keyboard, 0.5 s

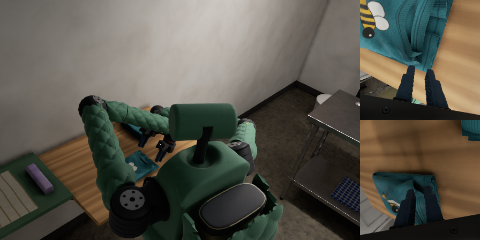R -53 1276 1455, -35 80 -48, 54 59 59, 16. L 52 1276 1348, -33 91 -26, 62 41 67, 19. Camera 2153, 8 59 80, 99 -13 0

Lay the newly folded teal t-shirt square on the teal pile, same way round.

R> d3 r47 w3 i13 l12 z14 L> r46 w1 i10 l10 z11
